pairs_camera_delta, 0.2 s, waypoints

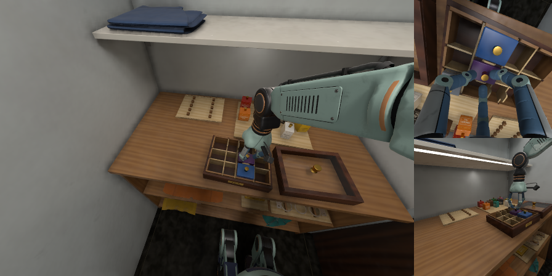R 167 63 545, 0 62 79, -93 -30 23, 28, tips 0 -22 147, 19 11 147, -19 11 147. Base. Camera 560, 0 -62 -78

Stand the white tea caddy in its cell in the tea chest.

position x=+25 y=-20 z=+4 rotation rx=+0.5 ry=+3.1 rz=+3.9 grip=-1 thumb thumb_x=+0 thumb_y=+0 thumb_z=-1 index index_x=-1 index_y=-1 index_z=+0 middle middle_x=+0 middle_y=+0 middle_z=+0 | base forward=+0 left=+0 turn_left=+0.0
